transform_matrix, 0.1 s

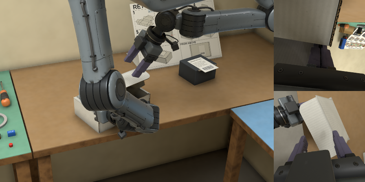R 191 -21 237, 35 38 -85, 93 -24 28, 65. L 250 106 102, 98 4 -21, -4 100 0, 7. Base. Camera -816 736 917, 67 -52 -53, -60 -80 2
right matrix: 0.093 0.930 0.355 0.191 0.893 -0.236 0.383 -0.021 0.440 0.281 -0.853 0.237; gripper: 0.065
left matrix: -0.207 -0.045 0.977 0.250 -0.008 0.999 0.044 0.106 -0.978 0.001 -0.207 0.102; gripper: 0.007
base: 0.000 0.000 0.000

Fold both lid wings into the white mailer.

right matrix: -0.098 0.956 0.276 0.217 0.931 -0.010 0.365 -0.008 0.352 0.293 -0.889 0.235
left matrix: -0.207 -0.045 0.977 0.250 -0.009 0.999 0.044 0.105 -0.978 0.000 -0.207 0.101
